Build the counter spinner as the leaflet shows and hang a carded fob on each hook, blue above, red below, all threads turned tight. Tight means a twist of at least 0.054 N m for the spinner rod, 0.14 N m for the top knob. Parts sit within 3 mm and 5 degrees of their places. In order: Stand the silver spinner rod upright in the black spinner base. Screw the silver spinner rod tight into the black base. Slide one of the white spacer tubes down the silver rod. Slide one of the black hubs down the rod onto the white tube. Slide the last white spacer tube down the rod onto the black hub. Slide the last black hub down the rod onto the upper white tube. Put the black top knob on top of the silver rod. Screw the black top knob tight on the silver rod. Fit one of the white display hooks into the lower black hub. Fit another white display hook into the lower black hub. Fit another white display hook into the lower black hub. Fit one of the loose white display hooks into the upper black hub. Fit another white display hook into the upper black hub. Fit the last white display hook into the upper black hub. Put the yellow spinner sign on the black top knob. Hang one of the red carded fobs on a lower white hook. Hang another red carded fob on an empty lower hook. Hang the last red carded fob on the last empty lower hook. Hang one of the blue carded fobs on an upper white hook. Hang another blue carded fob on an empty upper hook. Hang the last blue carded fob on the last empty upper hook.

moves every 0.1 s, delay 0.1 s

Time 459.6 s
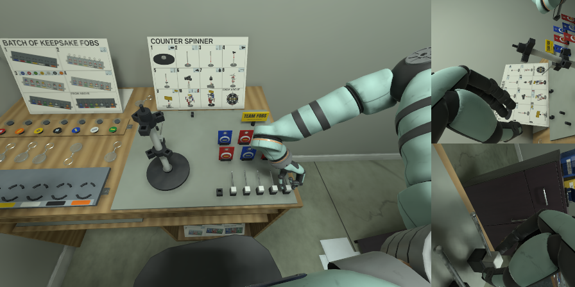C552 R559625306502591458600500503008t513524604i513554606m506537562e588536315 L396558289510580559421543455014t512474605i520447606m506447605e375586207 E490548

Rt500504500i501493500
Rt500502499i501495498
Rt501508498i502489496m500500498
Rt501514495i502484493m500500497
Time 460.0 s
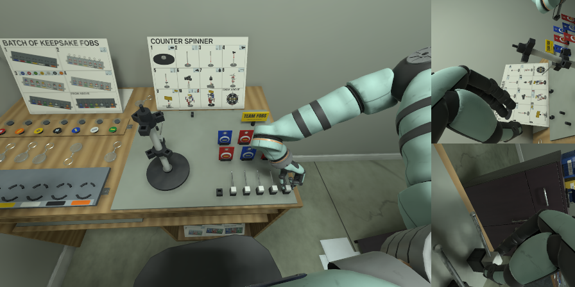C552 R559625306502591458600500504005t513526605i513551606m506537562e588536315 L396558289510580559421543455014t512474605i520447606m506447605e375586207 E490548

Rt502517494i503483493
R500498500i503483493m500500497
R500490500m500500497
R499481499500501500500
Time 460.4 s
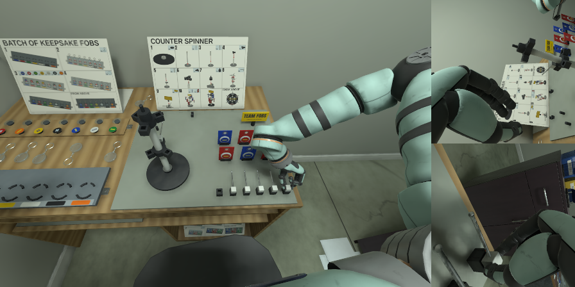C552 R559624306502591458600500504004t513527604i513550606m506537559e588534315 L396558289510580559421543455014t512474605i520447606m506447605e375586207 E490548

R490474500500507500500m500500497
R479469503500515500500
R468466505499522500500
R461466505499526500500m500500498
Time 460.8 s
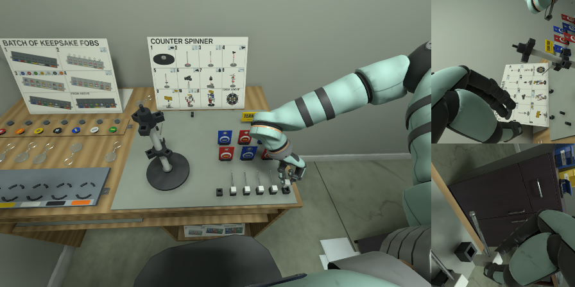C552 R552613307495591459599500488004t513527604i513550605m506537556e587529315 L396558289510580559421543455014t512474605i520447606m506447605e375586207 E490548

R457468506500529500500
R455472506500531501500
R454477506499532501500m500501498
R454480505499531501500
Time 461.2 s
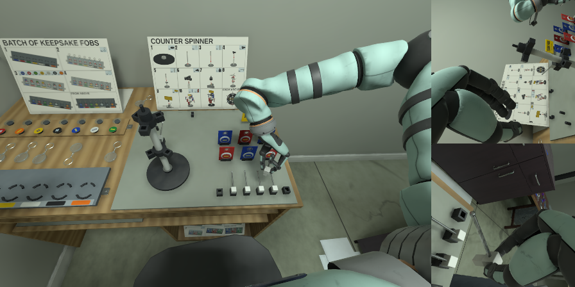C552 R532600310478591465585500447004t513527604i513550605m506537554e583530317 L396558289510580559421543455014t512474605i520447606m506447605e375586207 E490548

R454482505500531501500
R454483505500532501500
R454484505500532501500
R453484505500532501500
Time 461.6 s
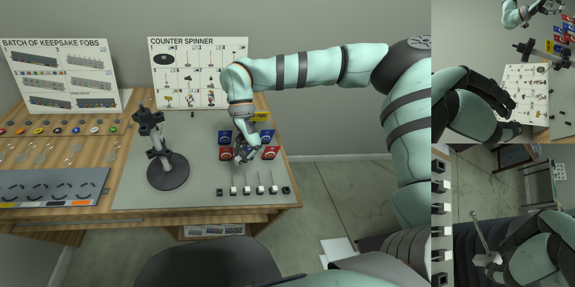C552 R511592313465591479551500414004t513527604i513550605m506538553e578535319 L396558289510580559421543455014t512474605i520447606m506447605e375586207 E490548

R453485506500532501500
R453487506500532502500
R453490505500532502500
R453493505500532501500
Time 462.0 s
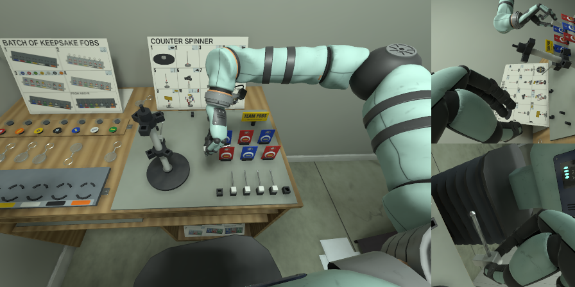C552 R490587316459591497507500400004t513527604i513550605m506538553e572539321 L396558289510580559421543455014t512474605i520447606m506447605e375586207 E490548

R454498505500531501500
R457503504501529502500
R467507503501522502500
R479507502500515502500
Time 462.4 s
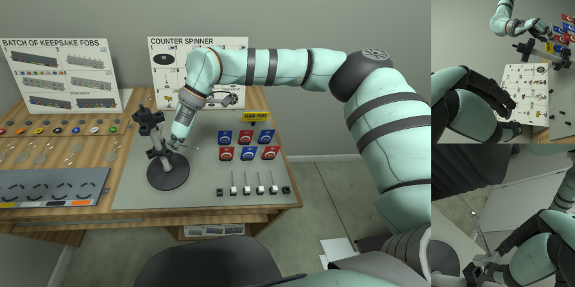C552 R470587319462591515464501407004t513527604i513550605m506538553e564541323 L396558289510580559421543455014t512474605i520447606m506447605e376586207 E490548

R490504501500508501500
R498501499501503501500
hold
hold
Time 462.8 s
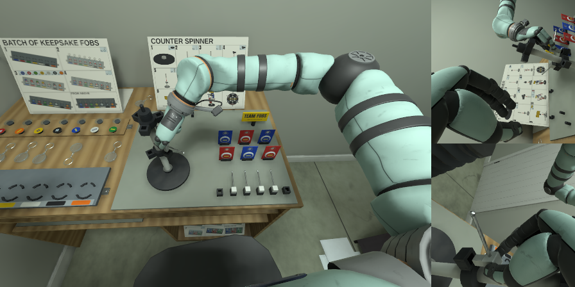C552 R466589320462591520455501411004t513527604i513550605m506538553e562542323 L396558289510580559421543455014t512474605i520447606m506447605e376586207 E490548

hold
hold
R501500499499499500500
R502501499
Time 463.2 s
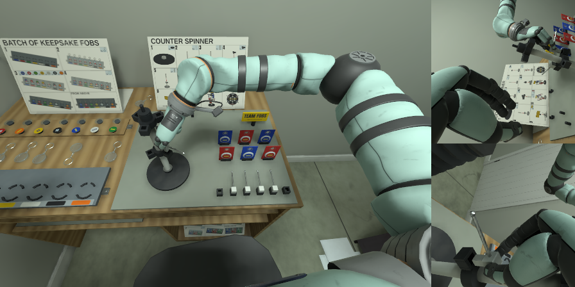C552 R466589320462591519455500411004t513527604i513550605m506538553e562542323 L396558289510580559421543455014t512474605i520447606m506447605e376586207 E490548

R502500499500499501500
hold
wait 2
R502499499
R502502499
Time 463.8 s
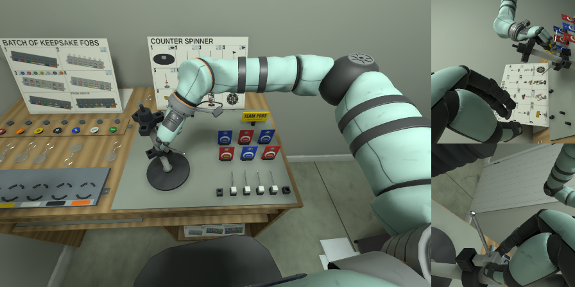C552 R466590320461590518456500410004t513527604i513550605m506538553e563543323 L396558289510580559421543455014t512474605i520447606m506447605e376586207 E490548

R502504499
hold
R501499499
hold
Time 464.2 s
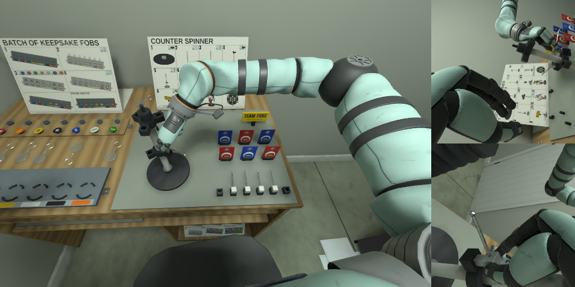C552 R467591320461590518456500410004t513527604i513550605m506538553e563543323 L396558289510580559421543455014t512474605i520447606m506447605e376586207 E490548

hold
R501504499501500500500
R501509499
R501507498
hold
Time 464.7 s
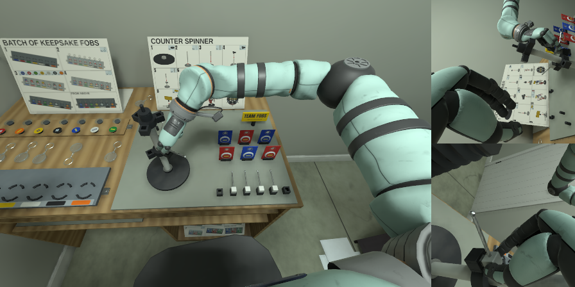C552 R466594320462590519456500410004t513527604i513550605m506538553e562545323 L396558289510580559421543455014t512474605i520447606m506447605e376586207 E490548

hold
hold
R503498502500491500500
R504498505500483500500
R503499506500479500500
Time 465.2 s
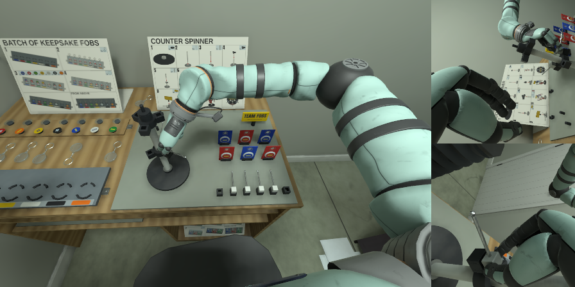C552 R467594321460590516465500406004t513527604i513550605m506538553e560545323 L396558289510580559421543455014t512474605i520447606m506447605e375586207 E490548

R502499506500478500500
R502499506500478500500
R502498506500478500500t500516495
R501498506501478500500
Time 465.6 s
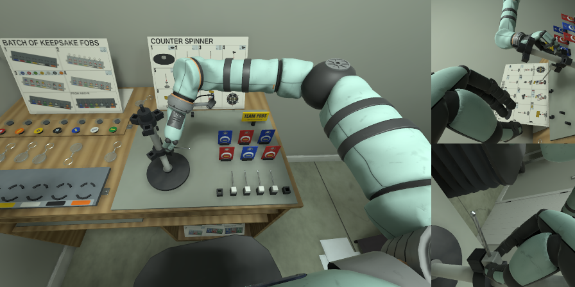C552 R468594323457590501497500400004t513527604i513550605m506538553e551544323 L396558289510580559421543455014t512474605i520447606m506447605e376586207 E490548

R500499506501478500500
R500499506501478499500
R500499506501479499500
R499498504501483500500
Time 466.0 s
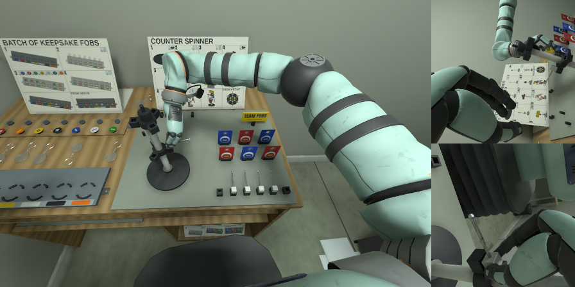C552 R467594326459590487530500405005t512527604i513550605m506538553e537541321 L396558289510580559421543455014t512474605i520447606m506447605e376586207 E490548

R499498503501487500500
R500499502501489500500t503517494
R500499501500490500500
R500499500500494500500
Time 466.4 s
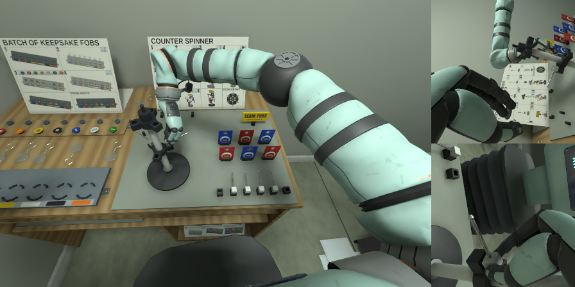C552 R467594327462590479549500413005t512527604i513550605m506538553e528540318 L396558289510580559421543455014t512474605i520447606m506447605e376586207 E490548

hold
hold
R502498499501500500500
hold
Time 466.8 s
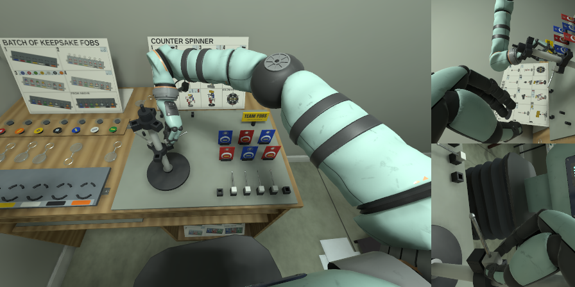C552 R466594327463590478552500414004t512527604i513550605m506538553e528540317 L396558289510580559421543455014t512474605i520447606m506447605e376586207 E490548

Rt502512496i502487496
Rt501504499i501496499
R502499499t500499500i500501500
Rt500499500
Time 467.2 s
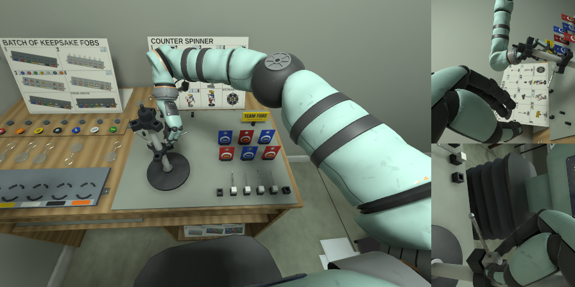C552 R467594327463590478552500414006t512526604i513550606m506538553e528540317 L396558289510580559421543455014t512474605i520447606m506447605e376586207 E490548

Rt500498500i500501500
Rt500498500i500502500
Rt500494500i499507500m500500501
Ri499506499m500501503
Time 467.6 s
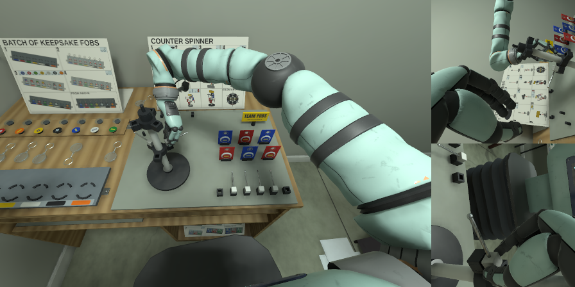C552 R467594328463590478552500414009t512524604i513553606m506538553e528540317 L396558289510580559421543455014t512474605i520447606m506447605e376586207 E490548

Rt501498500m500500504
Rm500499506
hold
hold
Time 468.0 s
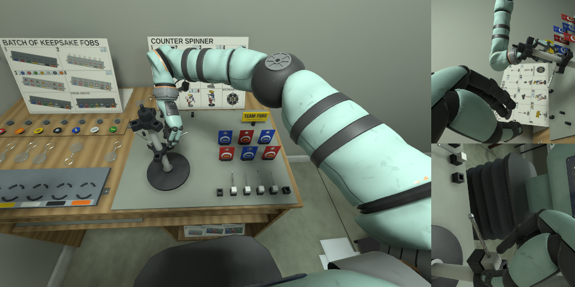C552 R467594328463590478552500414015t513520604i512558605m506537558e528540317 L396558289510580559421543455014t512474605i520447606m506447605e376586207 E490548

Rm499500502
hold
R502497499m500500502
R505489501
R510481502500499500500
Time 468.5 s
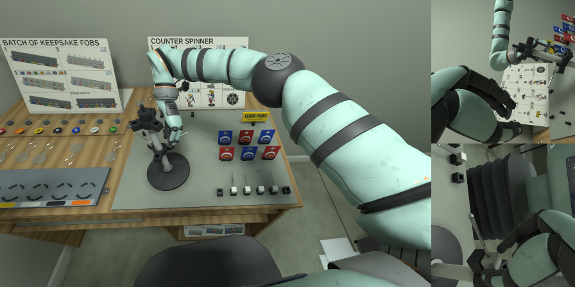C552 R467594328463590478552500414014t513521604i512559605m505537561e528539318 L396558289510580559421543455014t512474605i520447606m506447605e376586207 E490548

R519481500500496500500m500500501
R530486497500491500500
R542497492500485500500
R551507487500481500500
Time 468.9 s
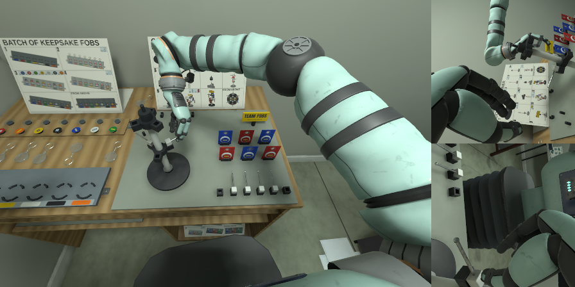C552 R477587328465590475560501420014t513521604i512558605m506537562e539532320 L396558289510580559421543455014t512474605i520447606m506447605e376586207 E490548

R554512485499480499500
R554513485499479499500
R553515486500479499500
R553517486500479499500
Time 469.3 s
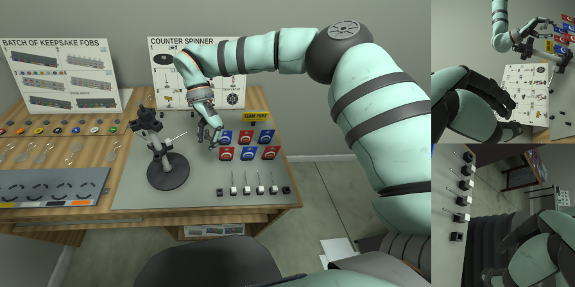C552 R500593321474590466581501441014t513521604i512558605m506537562e555529321 L396558289510580559421543455014t512474605i520447606m506447605e375586207 E490548

R552519486500479499500
R551521486500480499500
R551523486499480499500
R549524486499481499500
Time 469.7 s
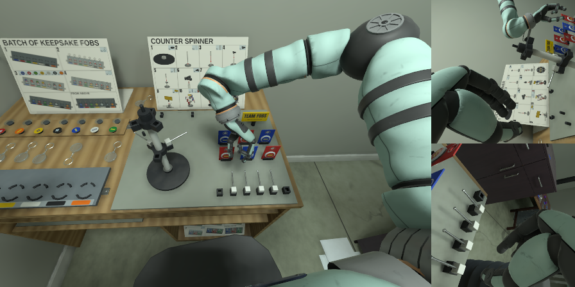C552 R522602315486591460595501468014t513521604i512558605m505537562e568527320 L396558289510580559421543455014t512474605i520447606m506447605e376586207 E490548

R546524487500482499500
R543523488500483499500
R537522489500485499500
R530521490500488499500
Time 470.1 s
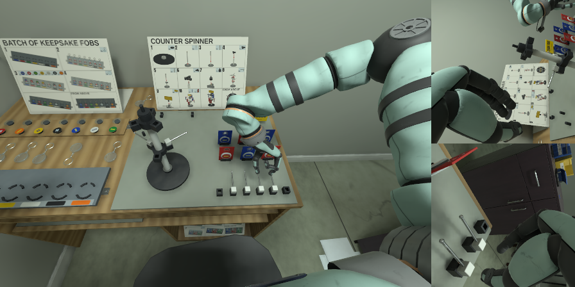C552 R542613310497591458600500494014t513521604i512558605m505537562e577529318 L396558289510580559421543455014t512474605i520447606m506447605e375586207 E490548

R518521491
R507520492501498500500
R502517492501499500500
R501513493
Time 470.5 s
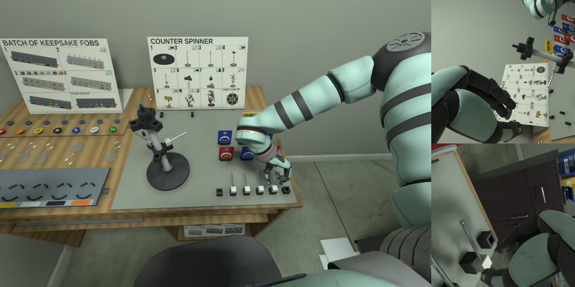C552 R548622307501591458600500503014t513521604i512558605m505537562e577534319 L396558289510580559421543455014t512474605i520447606m506447605e375586207 E490548

R501507496
hold
hold
hold
R502499499t500505500i500496500
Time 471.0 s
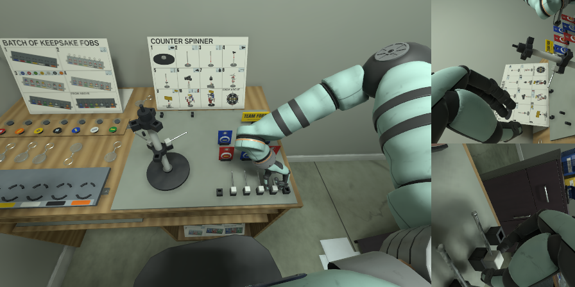C552 R548625305501591458600500503014t513521604i512558605m505537562e577536320 L396558289510580559421543455014t512474605i520447606m506447605e375586207 E490548

R503499499499500500500
hold
Rt500504500i501496500
Rt500504500i501496500
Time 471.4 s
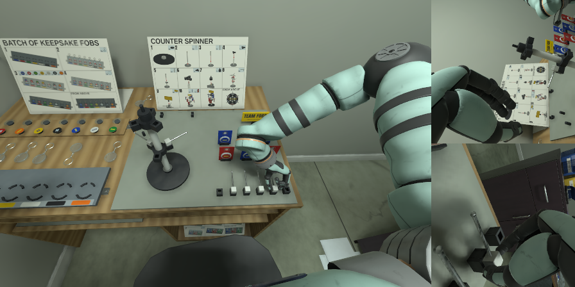C552 R548625305502590457600500503007t513526604i513554605m505537562e578536319 L396558289510580559421543455014t512474605i520447606m506447605e375586207 E490548

Rt500504500
Rt499500500i500499500
Rt500506498i500495498
Rt501512496i501489496m500500497
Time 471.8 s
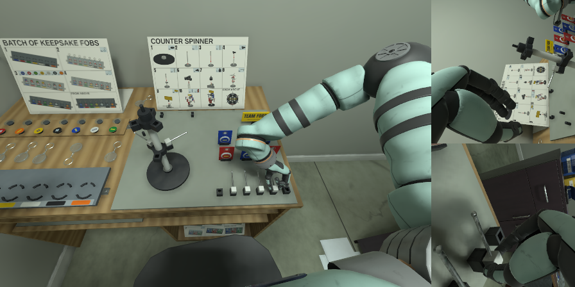C552 R548625305502590457600500503005t513527605i513553605m505537562e578536319 L396558289510580559421543455014t512474605i520447606m506447605e375586207 E490548

R501497499t502517494i502485495
R501490499
R499481498500498500500m500500497
R490476495500491500500
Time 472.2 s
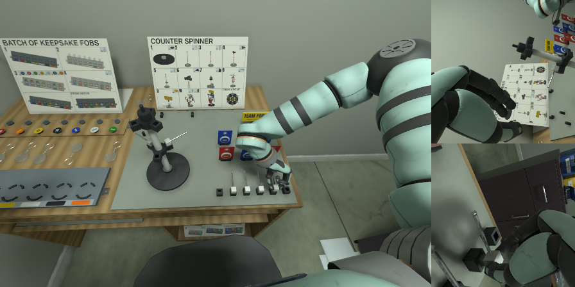C552 R548621305502590457600500504003t513528604i513552605m506537559e578533319 L396558289510580559421543455014t512474605i520447606m506447605e375586207 E490548

R480473491500482500500m500500497
R472471488500475500500
R468471487500471500500m500500498
R467475489500470500500
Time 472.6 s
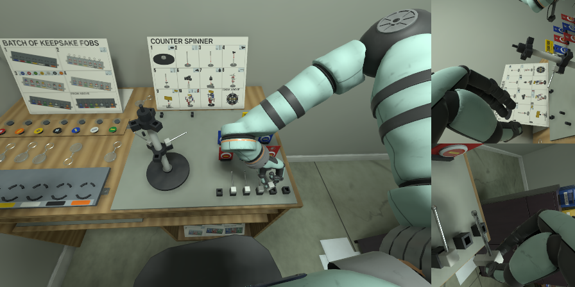C552 R537609301517591461592500539003t513528604i513552605m506537556e563523320 L396558289510580559421543455014t512474605i520447606m506447605e375586207 E490548

R468478492500470500500m500500498
R469481495499469500500
R470483496499469500500
R469485498500470500500m500501498
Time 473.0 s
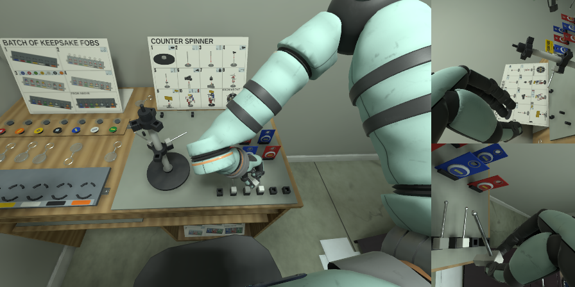C552 R523601299533590473564500577003t513529604i513552605m506537554e544513316 L396558289510580559421543455014t512474605i520447606m506447605e376586207 E490548

R469486500500470501500
R470487500500469501500e477484485
R471488500500469500500e481485486
R471488501500469500500
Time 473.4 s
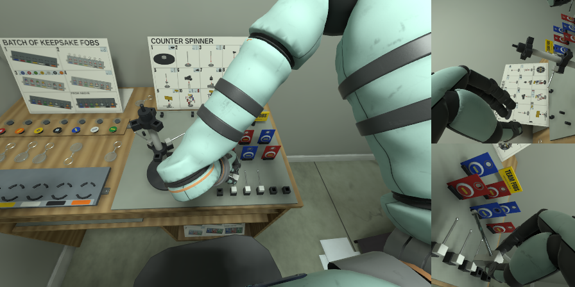C552 R510595300542590491522500597004t513529604i513552605m506538552e533505309 L396558289510580559421543455014t512474605i520447606m506447605e376586208 E490548

R471488501500470501500
R471489501500470501500
R471489501500469501500
R471489502500469501500
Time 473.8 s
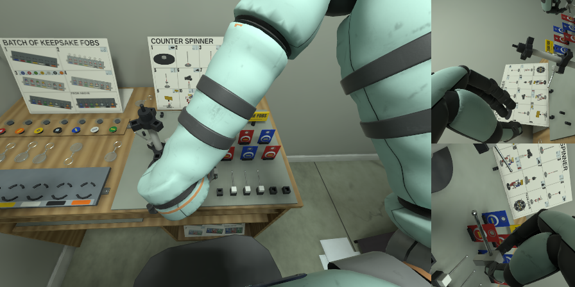C552 R496591302542590511476500597004t513529604i513552605m506538552e529499303 L396558289510580559421543455014t512474605i520447606m506447605e376586208 E490548

R472489503500469501500
R473490503500470501500
R473491504500470501500e511499504
R472492506499469501500e515503509
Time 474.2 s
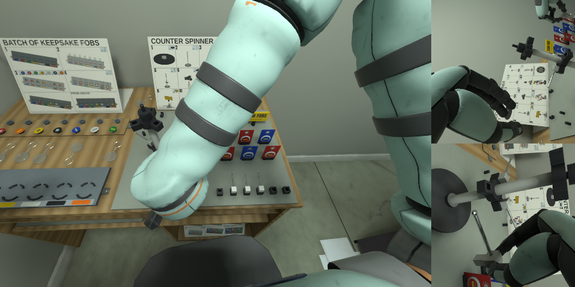C552 R483587304533590529434500575004t513529604i513552605m506538552e531496302 L396558289510580559421543455014t512474605i520447606m506447605e376586208 E490548

R473494508499469501500e516505511
R474496510500469501500e516508512
R474499512500469501500e517513515
R474502516500469501500
